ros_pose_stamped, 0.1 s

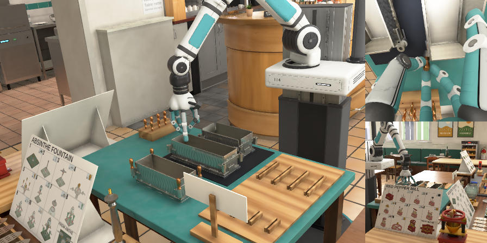R 492 -282 933, 0 0 -100, 39 -92 0, 10, tips 0 -14 147, 94 -30 144, 8 11 147, -7 9 147, -89 -29 145. Base. Camera 1520 599 1497, -70 -61 -37, -62 78 -9
pose: {position: {x: 0.4917, y: -0.2822, z: 0.9328}, orientation: {x: -0.980, y: -0.198, z: -0.001, w: 0.002}}
gripper: {position: 0.0097}
thumb: {thumb_x: 0.0000, thumb_y: -0.0138, thumb_z: 0.1465}
index: {index_x: 0.0938, index_y: -0.0304, index_z: 0.1436}
middle: {middle_x: 0.0078, middle_y: 0.0108, middle_z: 0.1472}
ring: {ring_x: -0.0066, ring_y: 0.0093, ring_z: 0.1469}
little: {little_x: -0.0891, little_y: -0.0288, little_z: 0.1449}
base: {forward: 0.0000, left: 0.0000, turn_left: 0.000}

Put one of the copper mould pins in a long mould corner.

pose: {position: {x: 0.4918, y: -0.2823, z: 0.9327}, orientation: {x: -0.980, y: -0.198, z: -0.001, w: 0.002}}
gripper: {position: 0.0090}
thumb: {thumb_x: 0.0000, thumb_y: -0.0129, thumb_z: 0.1456}
index: {index_x: 0.0944, index_y: -0.0309, index_z: 0.1432}
middle: {middle_x: 0.0078, middle_y: 0.0107, middle_z: 0.1462}
ring: {ring_x: -0.0058, ring_y: 0.0088, ring_z: 0.1461}
little: {little_x: -0.0892, little_y: -0.0287, little_z: 0.1449}
base: {forward: 0.0001, left: -0.0002, turn_left: 0.000}
